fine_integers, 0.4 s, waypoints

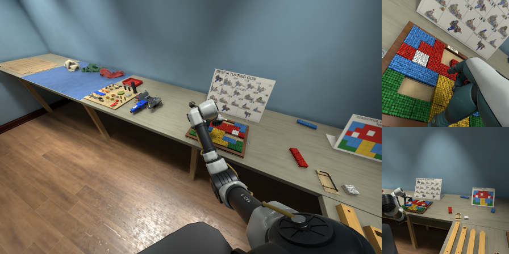R 554 -404 84, 0 0 -100, 49 -87 0, 71, tips 15 -11 123, 16 105 124, 6 44 78, -10 40 66, -21 39 60. Base. Head -26 38. Camera 124 -41 600, 64 -34 -69, -43 -90 5
55443,-40384,8408,-30361,-7935,31,7076,1474,-1148,12320,1575,10495,12402,596,4362,7804,-976,4004,6588,-2130,3940,5984,0,0,0,-4495,6587

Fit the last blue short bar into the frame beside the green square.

55780,-42247,8318,-30668,-6601,40,5047,1474,401,12300,1466,9396,12501,596,4362,7404,-981,4016,6523,-2109,3950,5989,3,-4,1,-4493,6584
